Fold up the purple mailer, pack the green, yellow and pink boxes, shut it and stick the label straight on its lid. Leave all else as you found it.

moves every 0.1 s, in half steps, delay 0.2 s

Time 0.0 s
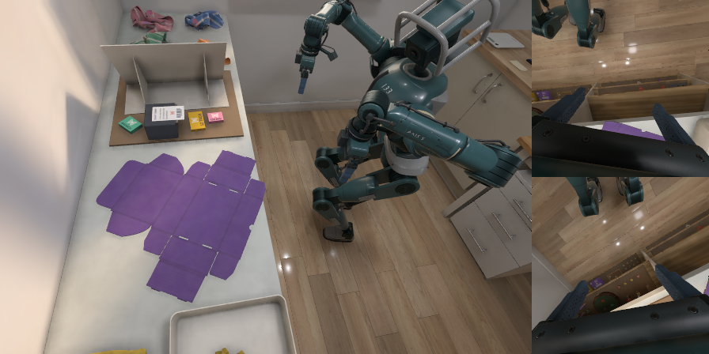C554 R552663479500600500485500401110e585620545 L572655373499600500485500401110e642611344

hold
R500496500 L500496500
R500482500e500482500 L500482500e500482500
R500466500e500464500 L500466500e500464500
R500452500e500454500 L500452500e500454500
R500446500e501452497 L500446500e499452503
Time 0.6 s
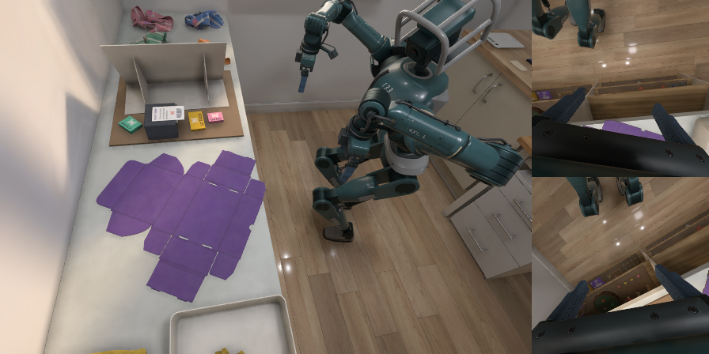C554 R552660479500600500485500401110e586619545 L572652373499600500485500401110e642610345

R500450500e501454497 L500450500e501454502
R500456500e500458500 L500456500e500458500
R500460500e500458500 L500460500e500460500
R500460500e500460500 L500460500e500460500
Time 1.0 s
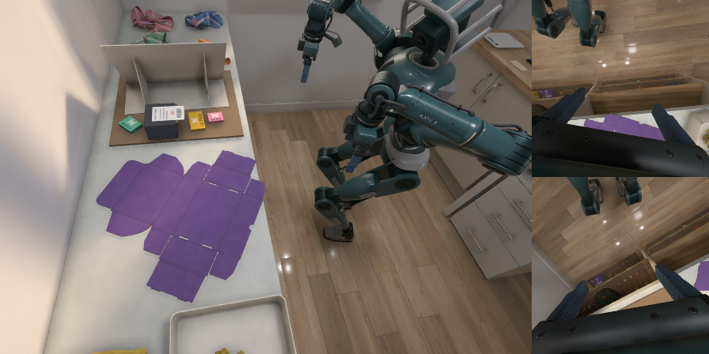C554 R552651479500600500485500401110e586609545 L572642373499600500485500401110e641600345

R500464500e498462501 L500464500e500462500
R500474500e497466504 L500474500e501466497
hold
hold
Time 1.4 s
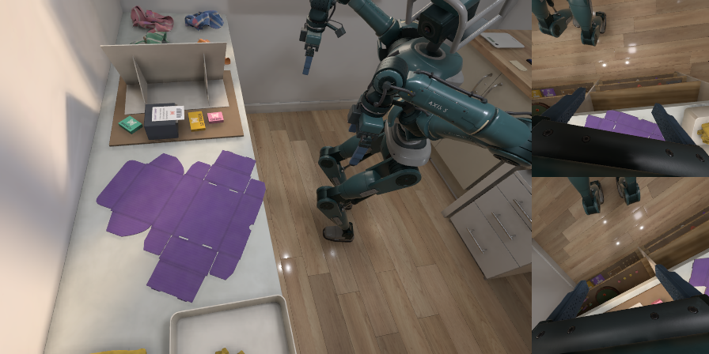C554 R552642479500600500485500401110e586601545 L572633373499600500485500401110e641591345

hold
hold
hold
hold
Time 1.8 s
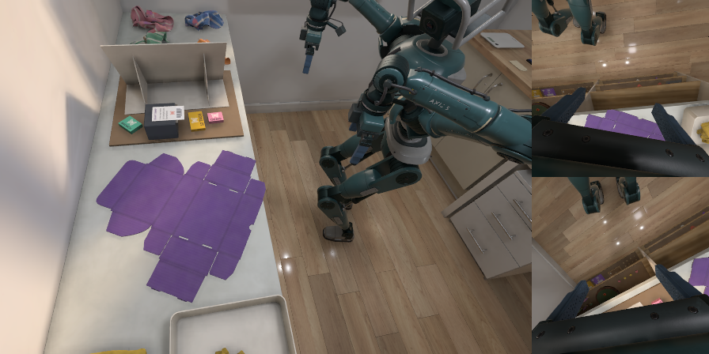C554 R552641479500600500485500401110e585598545 L572633373499600500485500401110e642589344

B501502501
B504506503
B506510505
B508513507
B510516509
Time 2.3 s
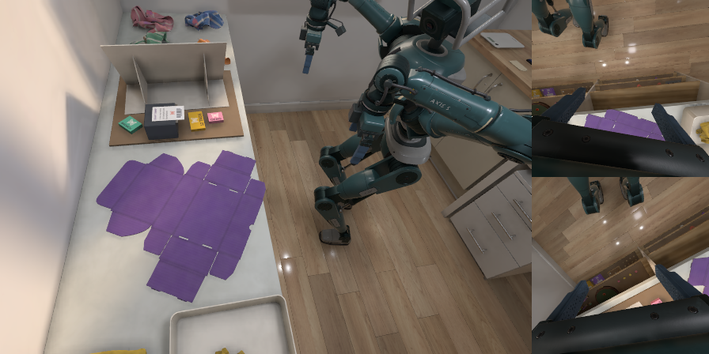C554 R552641478500600500485500401110e584598544 L572632372499600500485499401110e641589344

B512520510
B514524512
B516526513
B517529515
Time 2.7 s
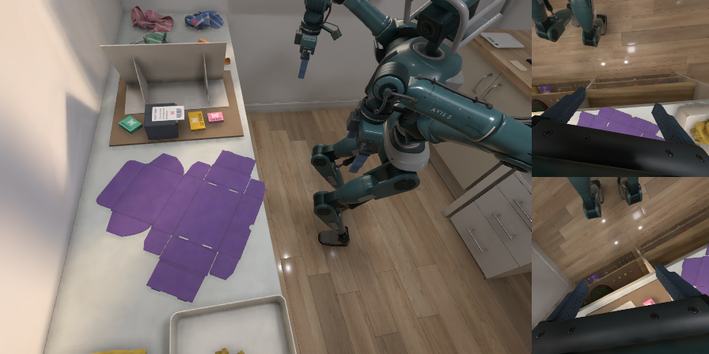C554 R546641469500600500488500401110e577598536 L569632364499600500488499401110e639589337

B519531516
B520533518
B521535518
B522537519
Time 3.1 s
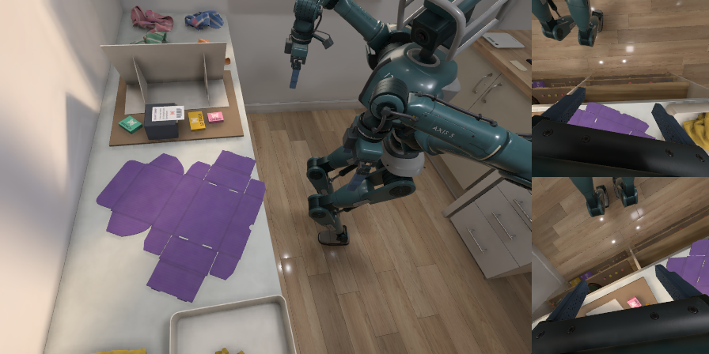C554 R537641454500600500492500400110e565598522 L565632349499600500492500400110e636589326

B523539520
B523540521
B524540521
B524540521
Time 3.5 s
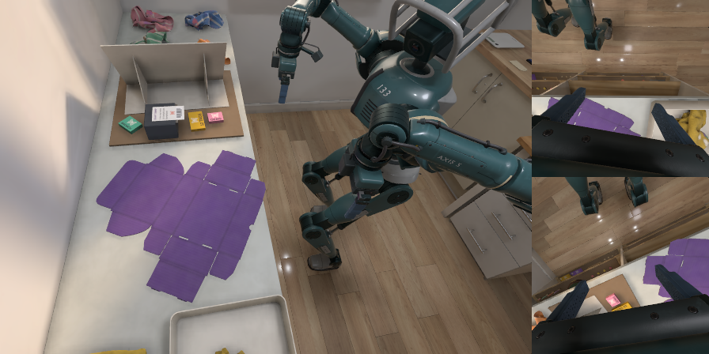C554 R526641433500600500497500400110e551598503 L560632330499600500497500400110e632589311

B524540521
B524540520
B523540520
B522538520
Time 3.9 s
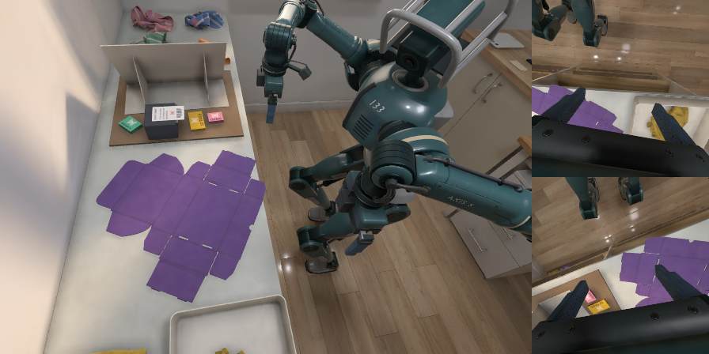C554 R516641410500600500504500400110e536598481 L556633309499600500504500400110e629589294

B522537520
B522535519
B520533517
B518531515
